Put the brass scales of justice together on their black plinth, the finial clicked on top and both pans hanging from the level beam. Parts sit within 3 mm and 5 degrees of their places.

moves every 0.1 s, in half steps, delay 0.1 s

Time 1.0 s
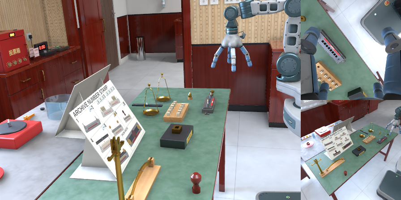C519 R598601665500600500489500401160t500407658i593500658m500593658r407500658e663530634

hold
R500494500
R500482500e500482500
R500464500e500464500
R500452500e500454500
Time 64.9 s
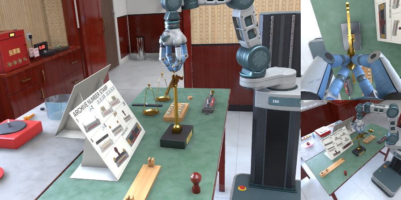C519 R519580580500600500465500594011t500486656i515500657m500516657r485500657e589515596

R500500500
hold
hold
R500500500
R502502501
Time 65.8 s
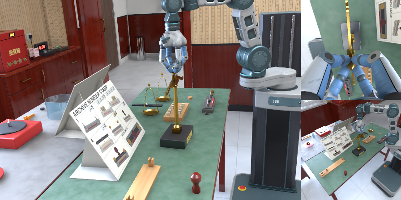C519 R519582581500600500465500594011t500486656i515500657m500516657r485500657e589515597

R500508500
R500508500
R501508498
R501508498
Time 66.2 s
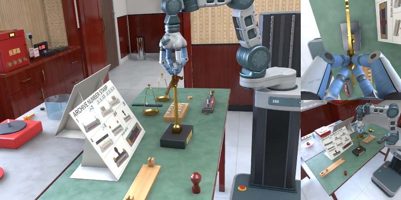C519 R519583581500600500465500594011t500486656i515500657m500516657r485500657e589515597

R500510500
R500512500
hold
hold
R500502500
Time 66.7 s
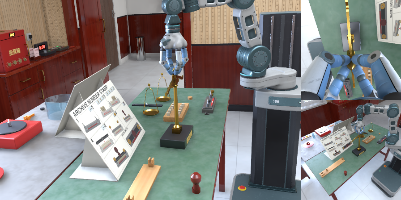C519 R519583581500600500465500594011t500486656i515500657m500516657r485500657e589515597

R500494500
R500494500
R500494500
hold
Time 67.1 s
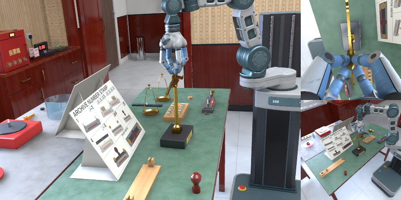C519 R519582581500600500465500594011t500486656i515500657m500516657r485500657e589515597

hold
R500496500
R500492500
R500492500
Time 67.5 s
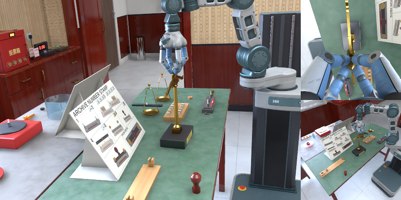C519 R519582581500600500465500594011t500486656i515500657m500516657r485500657e589515597

R500492500
hold
hold
hold
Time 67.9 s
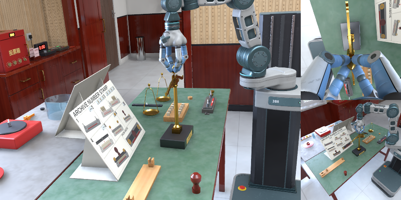C519 R519580581500600500465500594011t500486656i515500657m500516657r485500657e589515597

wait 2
R502504501
R503508500
R501508498
R500508500
R500510500
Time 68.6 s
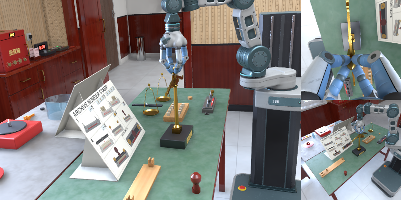C519 R519582581500600500465500594011t500486656i515500657m500516657r485500657e589515597

R500510500
R500508500
R500512500
R500514500t500526483i458499463
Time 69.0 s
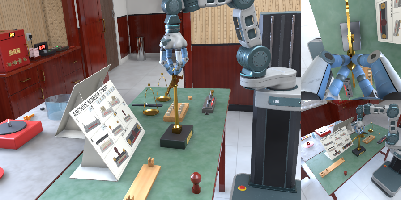C519 R519583581500600500465500594011t500486656i515500657m500516657r485500657e589515597

R501516498
hold
hold
R500504500
R500494500
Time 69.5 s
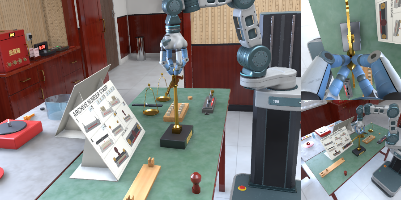C519 R519583581500600500465500594011t500486656i515500657m500516657r485500657e590515596

R500492500
hold
hold
hold
R500500500
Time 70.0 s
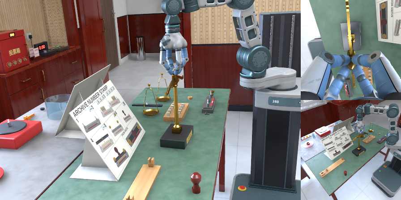C519 R519583581500600500465500594011t500486657i515500657m500516657r485500657e589515596

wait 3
Rt500523486i462499470m501462469r536499471
Rt500510495i482500490m500482490r517500491
Rt500499500i501500500m500501500r499500500
Rt500497500i503500500m500503500r497500500
Rt500496500i504500500m500504500r496500500
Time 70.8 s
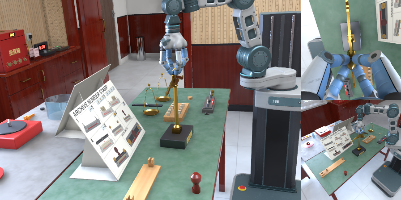C519 R519583581500600500465500594015t500484657i517500657m500518658r483500657e589515596

Rt500489500i510500500m500510500r490500500
Rm500509500r490500500
Rm500506500r493500500
hold
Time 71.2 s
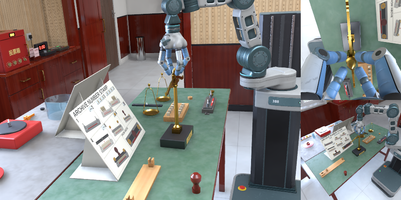C519 R519583581500600500465500594034t500474657i526500657m500527658r474500657e589515596

hold
hold
R502492501
R502480501
R499466502
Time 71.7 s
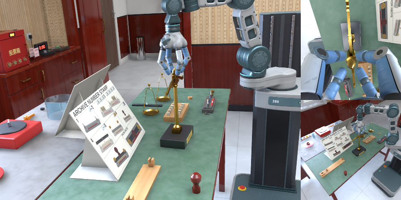C519 R519582581500600500465500594036t500472657i528500658m500528658r472500657e589515596

R498454503
R496456512
R491464526e487502520
R482486549500498500500e482502534
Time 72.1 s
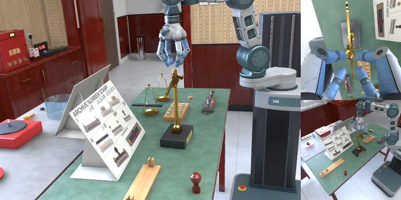C519 R519573583500600500465500594036t500472657i528500658m500528657r472500657e589515597

R475508569500496500500e482502534
R471526581500496500500e481504531
R469534587500496500500
R468538594500496500500
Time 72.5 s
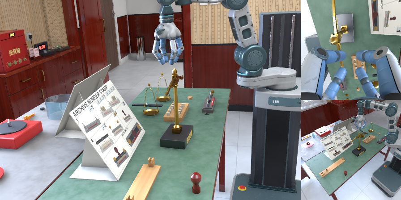C519 R513575597500600500463500593036t500472657i528500658m500528657r472500657e585515604

R467538596500496500500
R468536591500496500500
R468536591500496500500
R468538591502496501500
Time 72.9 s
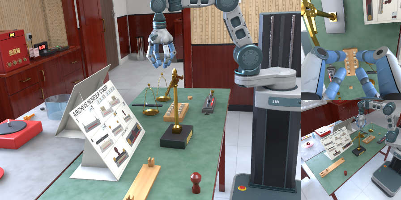C519 R506584617501600499460501592036t500472657i528500658m500528657r472500657e579517612

R467538593502496501500
R466538590500496503500
R468538591499496502500
R468538591500496500500
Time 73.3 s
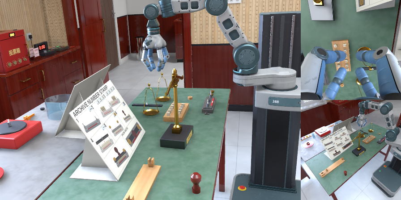C519 R498593640501600499457501590036t500472657i528500658m500528658r472500657e568523625

R468538591502496501500
R469540587502496501500
R472540582502496501500
R476542567
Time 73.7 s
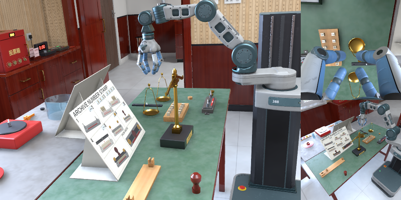C519 R493600656501600500454501589036t500472657i528500658m500528658r472500657e561529633

R482544549500498503500
R491536526
R497524510
R500514500
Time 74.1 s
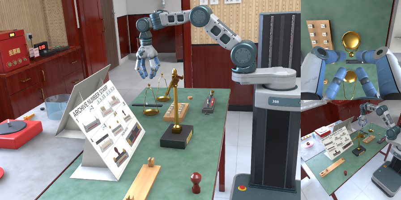C519 R489608665500600500453501588036t500472657i528500658m500528658r472500657e557535640

hold
R500500500
hold
hold
R500508500
